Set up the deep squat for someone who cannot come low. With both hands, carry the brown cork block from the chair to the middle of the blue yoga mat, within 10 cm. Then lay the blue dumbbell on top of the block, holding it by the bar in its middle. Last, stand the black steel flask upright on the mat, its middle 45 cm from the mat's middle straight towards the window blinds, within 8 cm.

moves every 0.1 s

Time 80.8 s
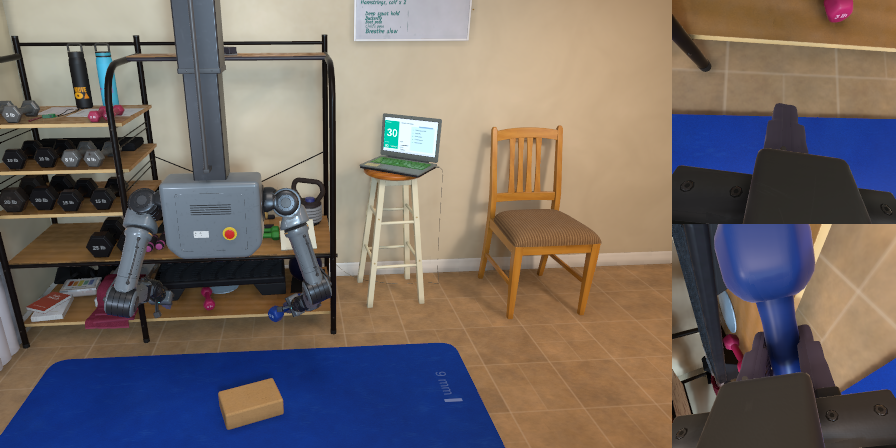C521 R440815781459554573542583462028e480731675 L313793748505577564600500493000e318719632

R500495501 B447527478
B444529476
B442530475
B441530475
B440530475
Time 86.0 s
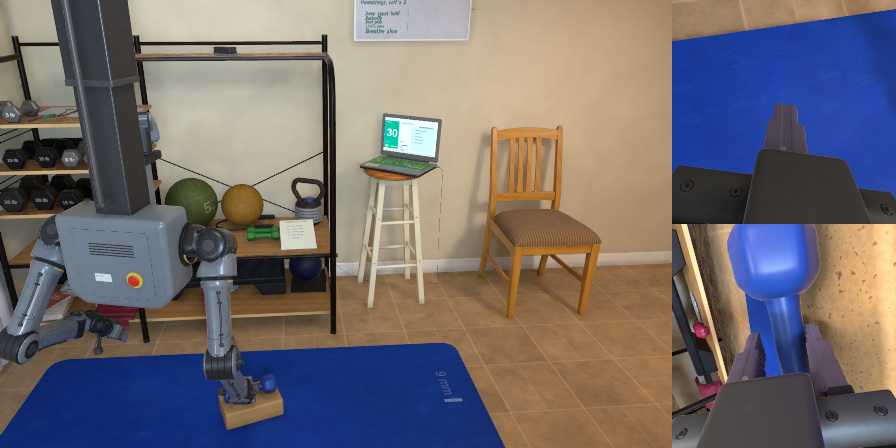C521 R414833664497554584519583447041e415731565 L289793687520576562595500470000e265719570

R501480473
R500474475
R500467479e505480464
R501462481
R501461482
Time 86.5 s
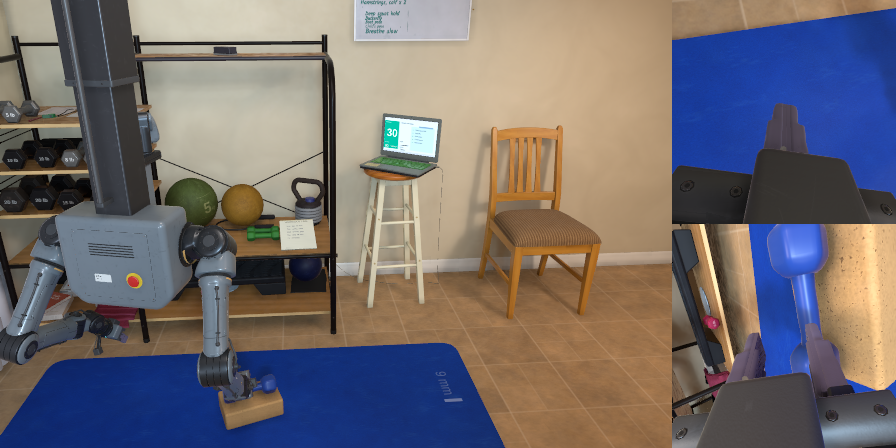C521 R415816651497555583520582447041e417721545 L289793686520576561595500470000e265719570

R501463483
R500468485
R501476489
R501485494
R500494498
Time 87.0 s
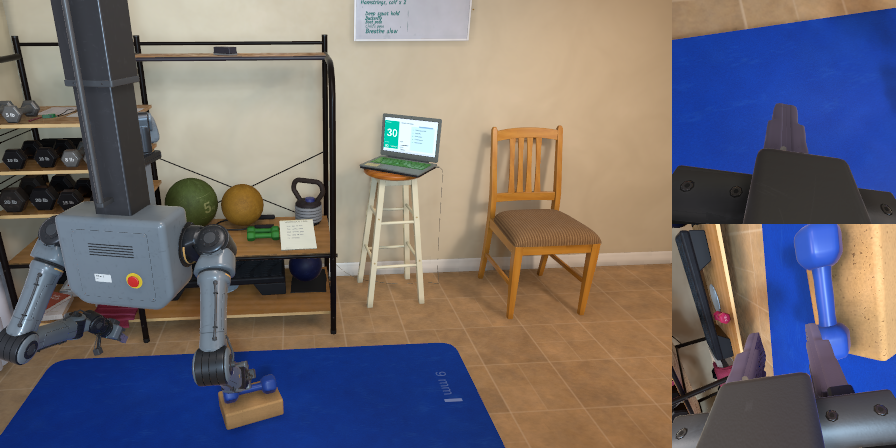C521 R415802645497555584519582447041e417710533 L289793686520576561595500470000e265719570

hold
hold
hold
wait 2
R499500500
hold
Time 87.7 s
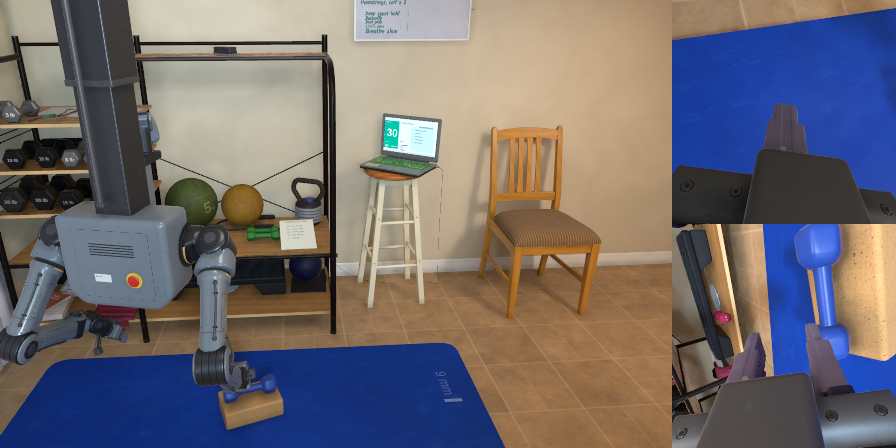C521 R415802645497555584520582447041e417710533 L289793686520576561595500470000e265719569

hold
hold
L496491505501499500500
L491481512503499500500
L486470520504498500500
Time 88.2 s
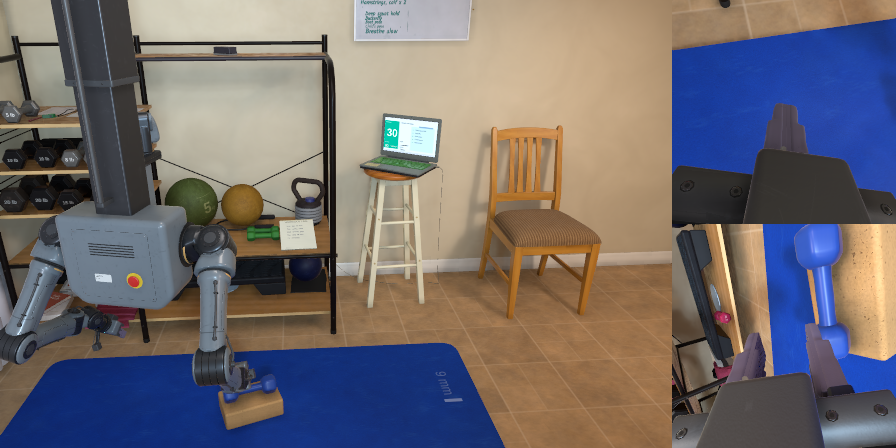C521 R415802645497555584520582447041e417710533 L286788690519575564596501471000e264719570

R499500501 L482462526505497499500
L481458528506497499500
L480457528506497500500
L480456529506497500500
L481456528506497499500
